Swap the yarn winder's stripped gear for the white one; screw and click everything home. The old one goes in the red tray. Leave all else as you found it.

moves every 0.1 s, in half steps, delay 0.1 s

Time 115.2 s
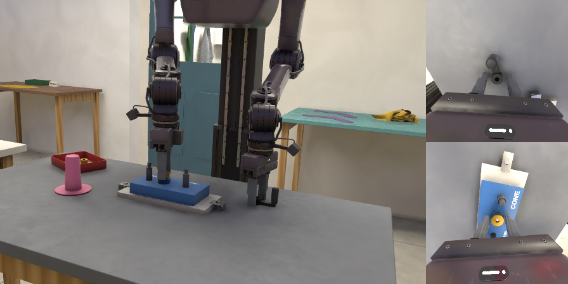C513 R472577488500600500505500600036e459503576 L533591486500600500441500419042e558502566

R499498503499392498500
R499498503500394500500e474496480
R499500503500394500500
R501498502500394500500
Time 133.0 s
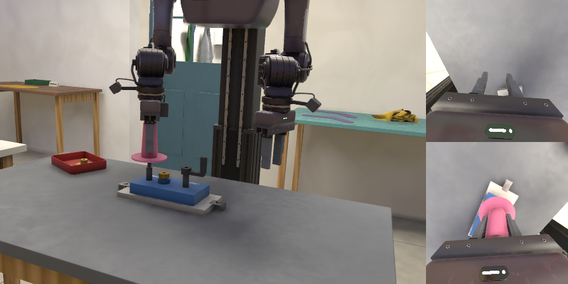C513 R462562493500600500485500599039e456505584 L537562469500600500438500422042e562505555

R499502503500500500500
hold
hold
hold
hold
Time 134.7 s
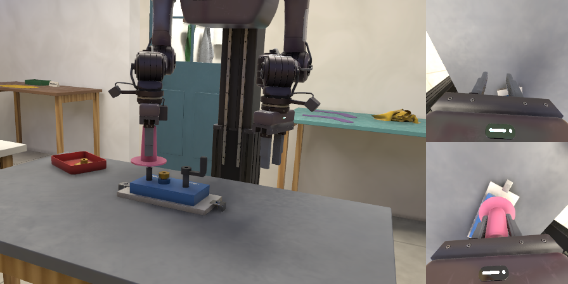C513 R461564493500600500485500599039e456505583 L537562470500600500438500422042e563504555

R499508503
R499508503
R501508502
R501508502
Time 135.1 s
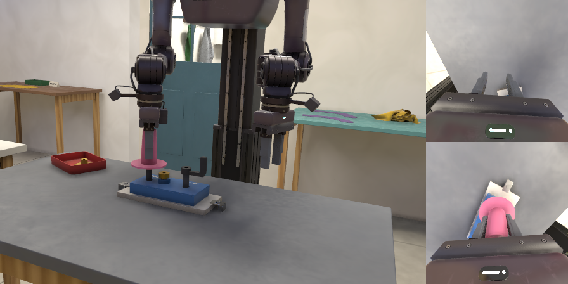C513 R461566493500600500485500599039e456505583 L537562470500600500438500422042e563504555

R499506503
hold
hold
R499508503
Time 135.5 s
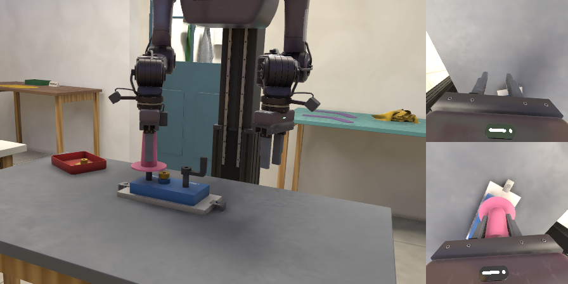C513 R461567493500600500485500599039e456505583 L537562470500600500438500422042e563504555

R499516503
R499524503
R499532503
R499532503
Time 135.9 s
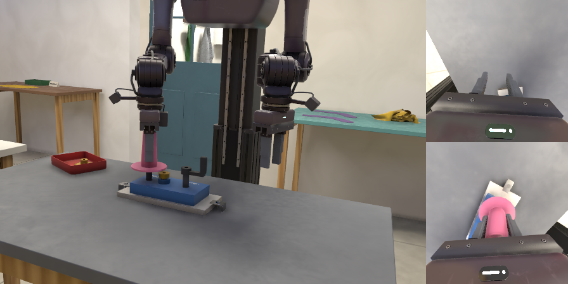C513 R462567493500600500485500599039e456505582 L537561470500600500438500422042e563504555

hold
R499524503
R499516503
R499508503
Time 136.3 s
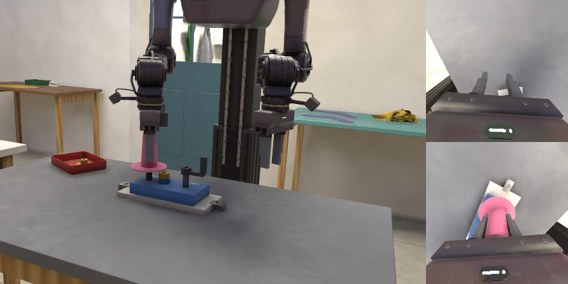C513 R462567493500600500485500599039e456505582 L537562470500600500438500422042e562505555

R499500503
R499496503
R499494503
hold
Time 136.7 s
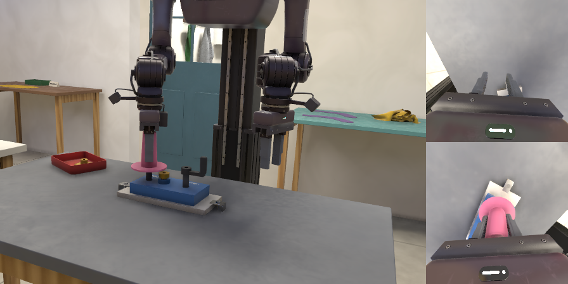C513 R462567493500600500485500599039e456505583 L537562469500600500438500422042e563505555

R499494503
hold
hold
R499498503
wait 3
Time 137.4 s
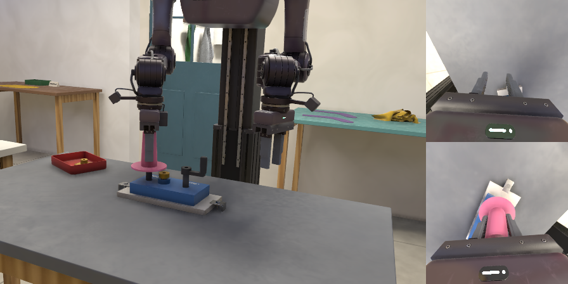C513 R462567493500600500485500599039e456505583 L537562470500600500438500422042e563504555

hold
hold
hold
hold
R499498503500500500521
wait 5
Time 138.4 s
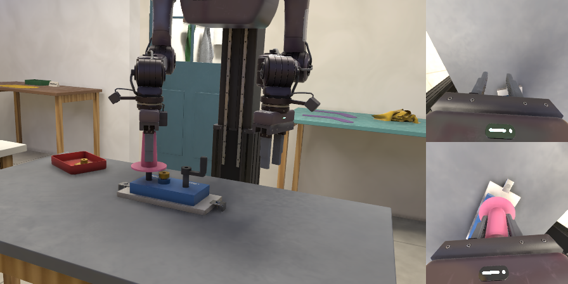C513 R461567493500600500485500599048e456505583 L537562470500600500438500422042e563504555

R501500502
hold
R496498501
R484492502
R468488499
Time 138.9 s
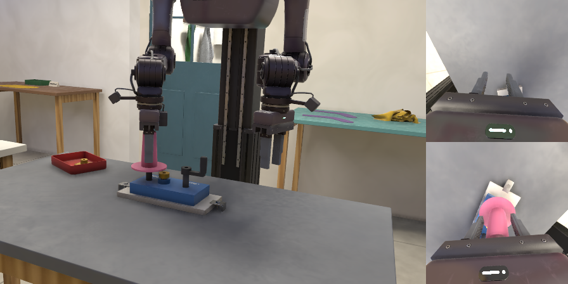C513 R461567493500600500485500599060e456505583 L537562470500600500438500422042e563504555

R454486497
R446484502
R442486521
R443490542
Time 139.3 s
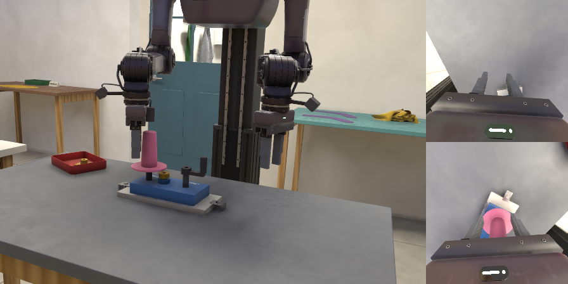C513 R452564492500600500485500599060e455505583 L537562469500600500438500422042e563504555

R446490562
R448492576
R457494577
R465496570
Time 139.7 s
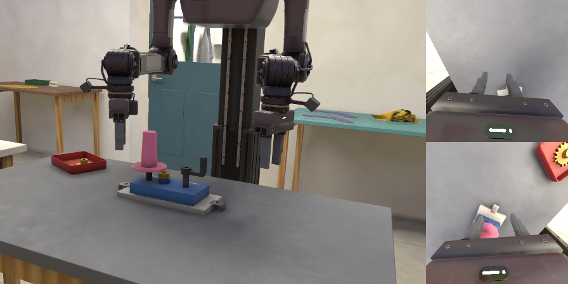C513 R439562504500600500485500599060e457506593 L537562470500600500438500422042e563504555

R474498552
R484500533
R495500517
hold
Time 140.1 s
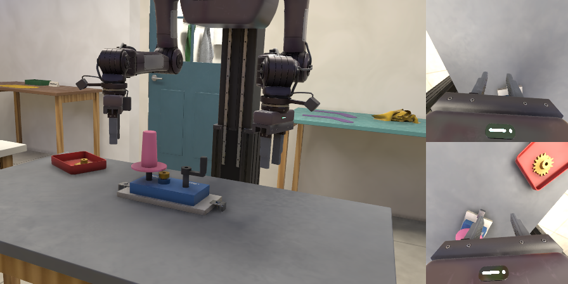C513 R433562516500600500485500599060e460505603 L537562470500600500438500422042e563505555

hold
hold
hold
hold
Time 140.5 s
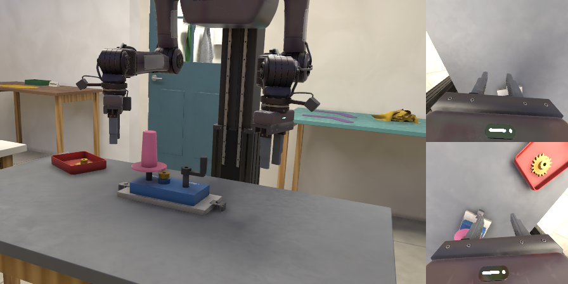C513 R433562516500600500485500599060e460505603 L537562470500600500438500422042e563505555

hold
hold
hold
hold
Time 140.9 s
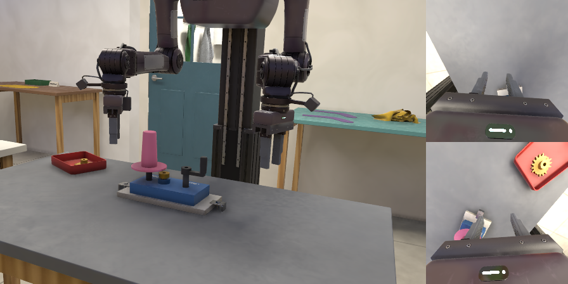C513 R433562516500600500485500599060e460505603 L537562470500600500438500422042e563505555

done
